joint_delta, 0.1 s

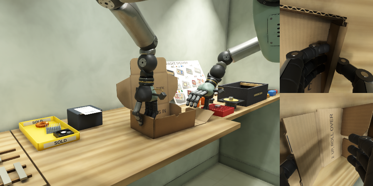R joints 74 58 -103 98 -37 19 42, 498 -177 48, 3 66 -75, 3 75 66, 80, tips 0 -49 145, 23 49 147, 0 48 147, -23 48 147. L joints 93 26 -117 97 -67 -2 73, 511 151 52, 1 6 -100, -4 100 6, 3, tips 0 17 144, 23 -2 143, 0 -5 145, -23 -7 145. Torso joints 769. Base. Camera -105 673 321, 76 -62 -19, -63 -78 0

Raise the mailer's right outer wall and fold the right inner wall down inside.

R477507515495536541497501t500500500i500500500m500500500r500501500 L499499499500500498501497t500467481i500510496m500514493r500515494 B500500500
